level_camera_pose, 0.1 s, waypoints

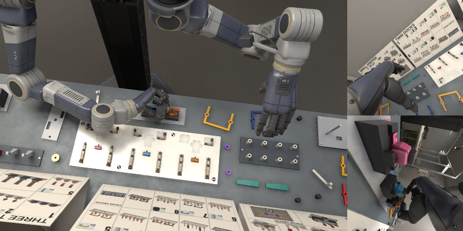R 6 955 391, 87 47 -16, 18 0 98, 15, tips 17 26 107, 17 66 109, 6 45 62, -10 42 56, -22 42 51. L 245 725 290, 0 100 0, 12 0 99, 96, tips 15 12 123, 21 -106 124, 4 -106 125, -13 -107 122, -28 -104 102. Base. Camera 1006, 2 93 36, 100 -2 0
R502739348587547484518500598015t500500500i500500500m500500500r500500500l500500500 L561681323500600500512500599096t500500500i500500500m500500500r500500500l500500500 B500500500

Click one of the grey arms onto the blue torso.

R501739348587548485517500598020t500497500i499504500m500499507r500498506l501498505
